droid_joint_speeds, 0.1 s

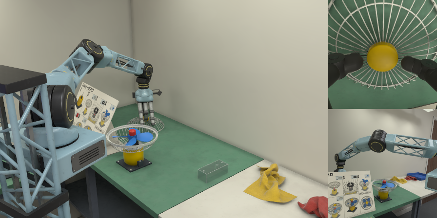R joints -36 81 -46 48 51 66 135, 916 299 59, 0 0 -100, -71 -70 0, 53, tips 0 -39 163, 30 118 163, 0 37 164, -30 124 158. Torso joints 605. Base. Camera -569 -858 807, 77 53 -35, 56 -83 -2

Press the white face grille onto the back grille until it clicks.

[0.00, 0.00, 0.00, 0.00, 0.00, 0.00, 0.00, 0.65, 0.000, -0.012, 0.014, 0.000, 0.000, 0.000, 0.000, 0.000, 0.000, 0.000, 0.000, 0.000, 0.000, 0.000, 0.000, 0.00]
